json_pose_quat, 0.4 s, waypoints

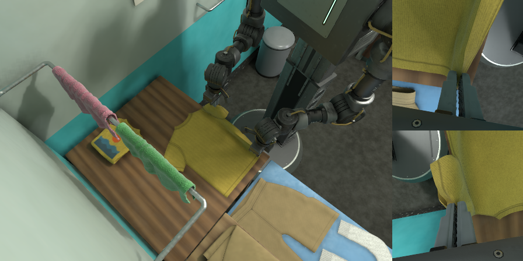R 357 -117 870, -3 -1 -100, 98 22 -3, 2. L 330 161 815, -5 -1 -100, -98 -21 6, 5. Base. Camera 792 385 1882, -25 -39 -89, -82 58 -2
{"right": {"position": [0.357, -0.117, 0.870], "rotation": [0.011, -0.625, -0.780, 0.013], "gripper": 0.002}, "left": {"position": [0.330, 0.161, 0.815], "rotation": [0.021, 0.779, -0.627, -0.018], "gripper": 0.005}, "base": [0.000, 0.000, 0.000]}

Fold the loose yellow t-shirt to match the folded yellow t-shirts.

{"right": {"position": [0.397, -0.108, 0.882], "rotation": [0.022, -0.625, -0.780, 0.026], "gripper": 0.005}, "left": {"position": [0.345, 0.165, 0.822], "rotation": [0.045, 0.778, -0.626, -0.036], "gripper": 0.007}}
